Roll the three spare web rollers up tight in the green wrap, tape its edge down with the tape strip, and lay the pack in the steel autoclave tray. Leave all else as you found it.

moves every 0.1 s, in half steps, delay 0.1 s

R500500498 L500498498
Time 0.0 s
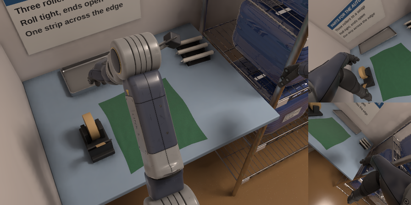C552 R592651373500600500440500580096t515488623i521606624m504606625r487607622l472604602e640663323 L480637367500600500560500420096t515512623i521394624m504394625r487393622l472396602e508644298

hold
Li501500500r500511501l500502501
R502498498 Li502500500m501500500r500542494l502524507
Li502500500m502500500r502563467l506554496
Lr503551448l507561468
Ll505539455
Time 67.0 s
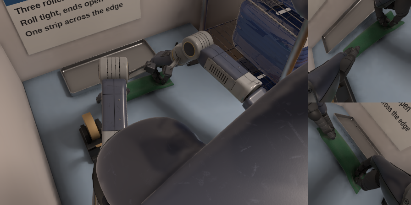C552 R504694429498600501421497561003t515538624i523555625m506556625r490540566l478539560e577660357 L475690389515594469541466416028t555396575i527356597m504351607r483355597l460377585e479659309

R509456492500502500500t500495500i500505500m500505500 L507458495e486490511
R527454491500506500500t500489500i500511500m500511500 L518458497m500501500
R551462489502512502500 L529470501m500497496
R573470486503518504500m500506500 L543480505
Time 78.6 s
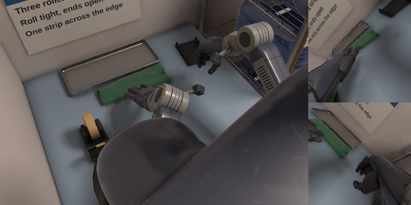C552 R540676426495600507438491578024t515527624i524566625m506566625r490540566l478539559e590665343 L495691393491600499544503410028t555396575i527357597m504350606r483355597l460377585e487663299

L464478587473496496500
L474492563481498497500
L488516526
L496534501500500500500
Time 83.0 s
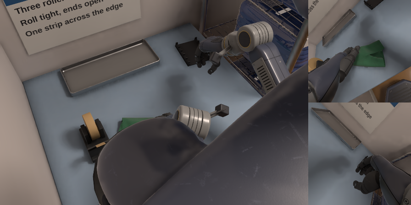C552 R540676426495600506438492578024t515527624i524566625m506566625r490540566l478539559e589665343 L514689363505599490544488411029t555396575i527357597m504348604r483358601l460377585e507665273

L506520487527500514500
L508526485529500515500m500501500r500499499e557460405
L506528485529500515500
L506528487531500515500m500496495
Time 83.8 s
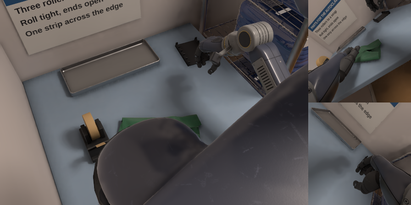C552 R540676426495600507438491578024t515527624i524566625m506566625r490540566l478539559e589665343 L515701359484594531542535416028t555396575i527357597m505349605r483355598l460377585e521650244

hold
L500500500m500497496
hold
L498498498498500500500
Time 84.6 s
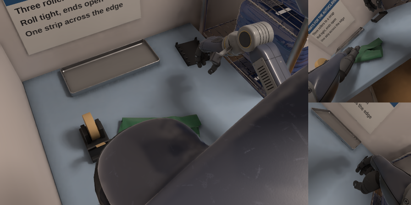C552 R540676426495600507438491578024t515527624i524566625m506566625r490540566l478539559e589665343 L511698360488596524536527410028t555396575i527357597m505350607r483355598l460377585e520651245

L468468514470524493500
L470468515472524493500
L470470515472522493500
L468470514470522493500
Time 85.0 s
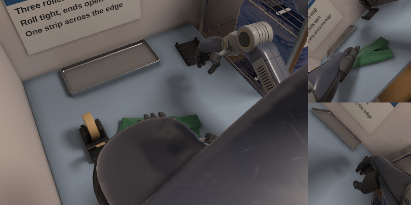C552 R540676426495600507438491578024t515527624i524566625m506566625r490540566l478539559e590665343 L503691363496600501518502402028t555396575i527357597m505350607r483355598l460377585e510662262

L468472514470522493500
L471478511474520492500
L481498505483512495500
L492522501
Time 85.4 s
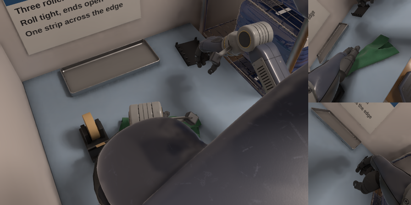C552 R540676426495600507438492578024t515527624i524566625m506566625r490540566l478539559e590665343 L497687365500599485504485401028t555396575i527357597m505350607r483355598l460377585e504666277

L498534498
L501536496
L502524487500496500500
L504508477500494500500
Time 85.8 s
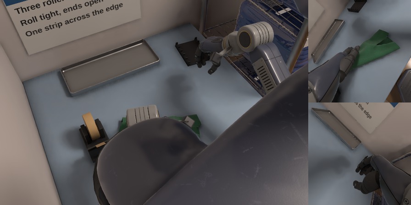C552 R540676426495600507438491578024t515527624i524566625m506566625r490540566l478539559e590665343 L497694364501598482505482402028t555396575i527357597m505350607r483355598l460377585e505665276

L508500474502490500500
L514500477500486500500
L521500478500484500500m500496495
L521500480500482500500m500500499
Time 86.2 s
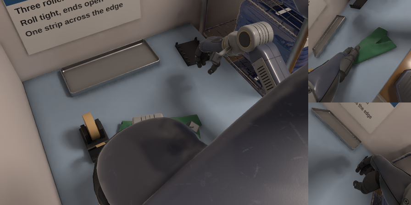C552 R540676426495600507438491578024t515527624i524566625m506566625r490540566l478539559e590665343 L500694359503599483514483403028t555396575i527357597m505349605r483355598l460377585e508664269

L521500482500480500500m500499498
L523500482500480500500m500499497
L523500482500480500500m500494491
L521500482498482500500m500494490
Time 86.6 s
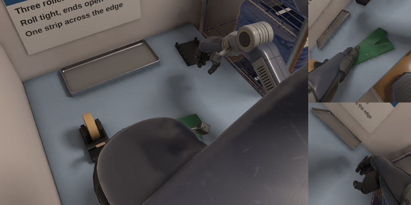C552 R540676426495600507438491578024t515527624i524566625m506566625r490540566l478539559e590665343 L504694356505599484528483405028t555396575i527357597m504350606r483355598l460377585e509663266

L514500487498490500500m500495490
L505500495500496500500m500499497
Lm500502503
L500500498m500500501
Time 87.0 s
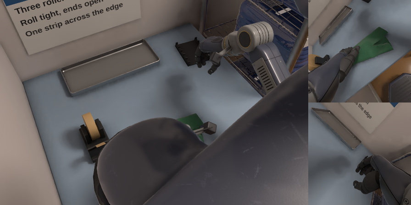C552 R540676426495600507438491578024t515527624i524566625m506566625r490540566l478539559e590665343 L506694355506599484534483408031t555396575i527357596m504345598r482355597l460377585e509662264

Lm500502504
Lm500501502r500501501
hold
hold
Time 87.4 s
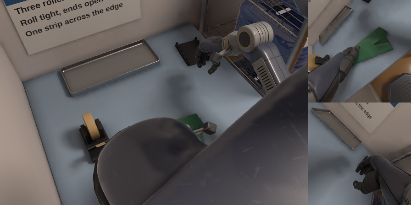C552 R540676426495600507438491578024t515527624i524566625m506566625r490540566l478539559e590665343 L506694355506599484534483408030t555396575i527357596m504346602r482355597l460377585e509662264

Lr500501501
hold
hold
L501486496498500498500
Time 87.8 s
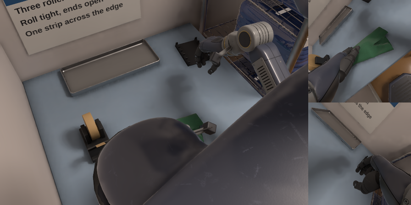C552 R540676426495600507438491578024t515527624i524566625m506566625r490540566l478539559e590665343 L506694355506599484534483408030t555396575i527357596m504347602r482355597l460377585e509662264

L505464493496500499500
L515458483493502497500
L527466469491506497500
L539478455489508498500
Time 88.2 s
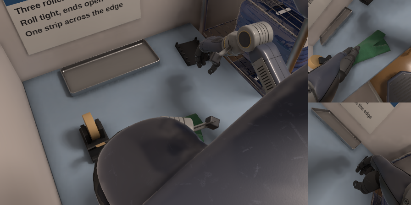C552 R540676426495600507438492578024t515527624i524566625m506566625r490540566l478539559e590665343 L509687351507598480532479408030t555396575i527357596m504347602r482356598l460377585e507663266

L548486447489510498500
L550490447489510498500
L550492447489510496500
L536504461
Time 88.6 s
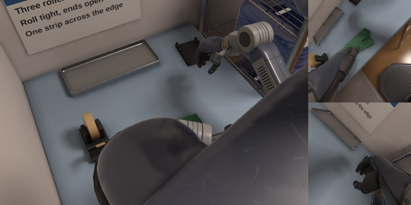C552 R540676426495600507438491578024t515527624i524566625m506566625r490540566l478539559e590665343 L519684341507596473526472408030t555396575i527357596m504347602r482356598l460377585e506662263

L517522481498502498500
L505532493498502500500
L502536498
L501528506500498500500
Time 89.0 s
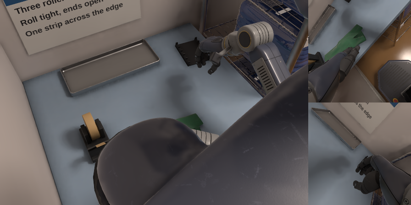C552 R540676426495600507438491578024t515527624i524566625m506566625r490540566l478539559e590665343 L523689337507595470523469408030t555396575i527357596m504347602r482356598l460377585e507660258

L501512516500494500500
L502500524502490500500
L502498526502490500500
L502500526500492500500
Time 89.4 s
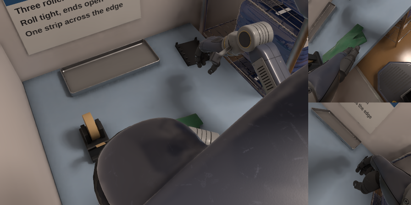C552 R540676426495600507438491578024t515527624i524566625m506566625r490540566l478539559e589665343 L523692341509595471528470409030t555396575i527357596m504347602r482356598l460377585e507661260

L502500526500492500500
L502498526500490500500
L500498526500490500500
L501488516500494500500m500499499
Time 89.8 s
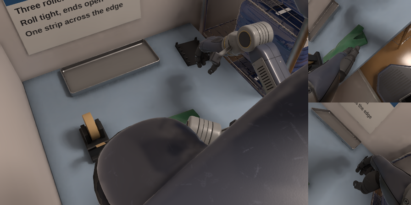C552 R540676426495600507438491578024t515527624i524566625m506566625r490540566l478539559e590665343 L523692347511595471534469411029t555396575i527357596m505347603r482356598l460377585e504664268

L502472502
L501464492
L502462489
L503470491
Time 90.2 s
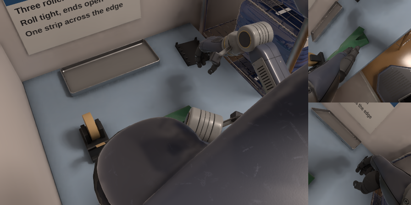C552 R540676426495600507438491578024t515527624i524566625m506566625r490540566l478539559e590665343 L523685348511595472536469412030t555396575i527357596m505346602r482356598l460377585e502665275

L501488496500500500500
hold
hold
L496502499502500500500
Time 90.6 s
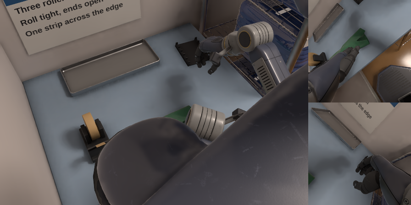C552 R540676426495600507438491578024t515527624i524566625m506566625r490540566l478539559e590665343 L524683348511595472536469412030t555396575i527357596m505346602r482356598l460377585e502665276

L482512499513500504500
L465522498524500508500
L457528495528500511500
L457530495529500513500e537458396
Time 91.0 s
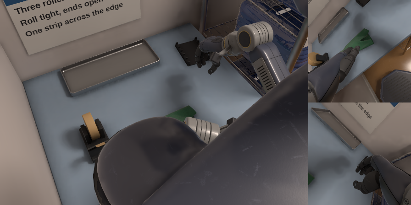C552 R540676426495600507438491578024t515527624i524566625m506566625r490540566l478539559e590665343 L518687348508598483537481409030t555396575i527357596m505346602r482356598l460377585e505663266

L467530496524500510500
L479532497517500507500
L491534497511500504500
L498532500507500503500
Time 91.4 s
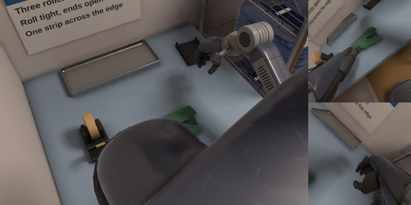C552 R540676426495600507438491578024t515527624i524566625m506566625r490540566l478539559e590665343 L512694348501600498538498407030t555396575i527357596m505346602r482356598l460377585e511655249

L495518517
L489506532
L485500541m500501501
L487502541500500500500
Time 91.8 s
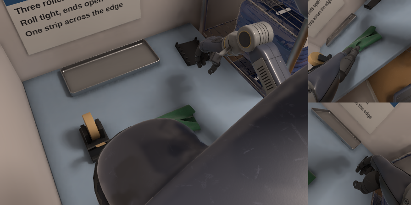C552 R540676426495600507438491578024t515527624i524566625m506566625r490540566l478539559e589665343 L510697353500600500538500407030t555396575i527357596m504345600r482356598l460377585e511656250

L487504543
L485508543
L485510543m500503504
L485506545
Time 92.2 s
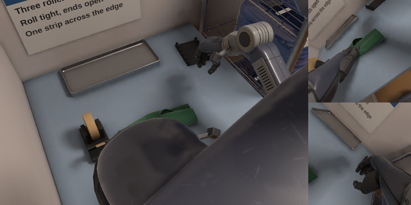C552 R540676426495600507438491578024t515527624i524566625m506566625r490540566l478539559e590665343 L506699365499600501538501407030t555396575i527356596m504346601r482354596l460377585e508662263

L486504547i500501501r500501501
L484500549i500500501m501500500
L484498549m500499499
L487494545
